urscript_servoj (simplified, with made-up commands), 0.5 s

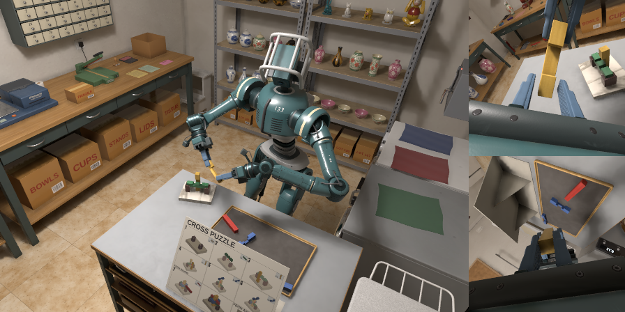R joints 57 22 -42 100 -104 77 108, 503 17 281, 19 74 -64, -70 -36 -62, 21. L joints 46 55 -55 125 -137 36 -14, 495 92 246, 66 -64 -38, -70 -36 -62, 38. Torso joints 467. Base. Camera 1191 954 1177, -54 -60 -59, -76 65 3
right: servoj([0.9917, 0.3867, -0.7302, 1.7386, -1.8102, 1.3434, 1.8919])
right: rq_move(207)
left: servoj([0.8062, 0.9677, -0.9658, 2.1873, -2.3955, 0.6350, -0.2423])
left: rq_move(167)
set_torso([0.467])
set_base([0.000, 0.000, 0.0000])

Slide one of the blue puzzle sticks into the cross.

right: servoj([1.0083, 0.4340, -0.7101, 1.7728, -1.7745, 1.3812, 1.8578])
right: rq_move(253)
left: servoj([0.7915, 1.1316, -0.9356, 2.2753, -2.2921, 0.5859, -0.2632])
